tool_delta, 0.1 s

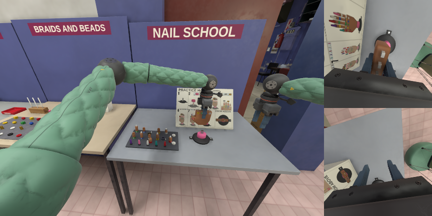R 512 340 519, 0 100 0, -11 0 -99, 53. L 259 364 642, 0 100 -1, -9 -1 -100, 28. Camera 521, 0 44 90, 100 0 0

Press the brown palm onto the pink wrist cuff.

R500500500500500500500 L501522506500500500472
